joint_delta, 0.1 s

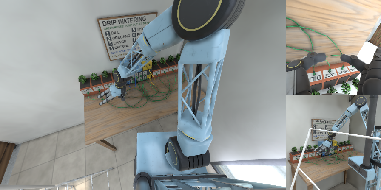R joints -7 23 36 126 2 19 -77, 469 415 947, 5 36 -93, -42 85 31, 40, tips 0 -33 158, 30 125 157, 0 31 160, -30 125 157. Torso joints 462. Base. Head -2 54. Camera 13 201 1604, 59 -2 -81, -3 -100 0

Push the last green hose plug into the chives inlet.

R538491501534530490441501t500500500i500500500m500500500r500500500 B500500500
